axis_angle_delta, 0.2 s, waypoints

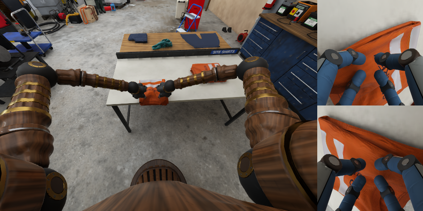R 775 -97 65, 57 11 -82, -70 59 -41, 29, tips 0 -25 179, 25 0 179, 0 24 179, -25 0 179. L 780 94 66, 56 -9 -82, 69 60 40, 30, tips 0 25 179, 24 0 178, 0 -25 179, -25 0 179. Base. Head -5 55. Camera 111 -6 806, 57 -5 -82, -9 -100 0

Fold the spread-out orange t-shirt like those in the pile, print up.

right position: 0.0 0.0 -1.2; rotation: -0.03 -0.98 -0.22 0.1; gripper: 3.0; index: 0.0 0.0 0.1; middle: 0.0 0.0 0.0; ring: 0.0 0.0 0.1
left position: -0.1 0.0 -1.3; gripper: 3.0; thumb: 0.0 0.0 0.0; index: 0.0 0.0 0.0; middle: 0.0 0.0 0.0; ring: 0.0 0.0 0.0
base: 0.0 0.0 0.0
head: -0.1 0.1
